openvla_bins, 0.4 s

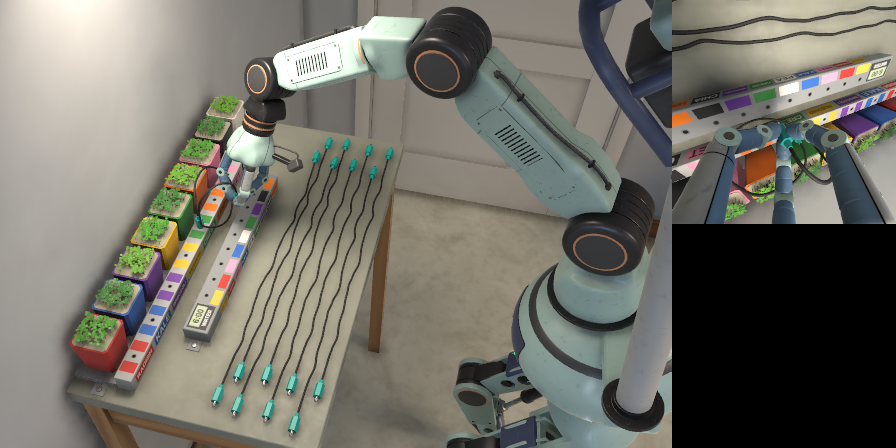R -189 -51 1340, -31 81 49, -72 13 -68, 7, tips 0 -12 144, 9 6 144, -10 5 144. Base. Camera 1909, 0 -67 -74

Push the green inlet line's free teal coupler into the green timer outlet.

128 141 144 128 128 128 67 128 128 128 128 128 128 128 128 128 128 128 128
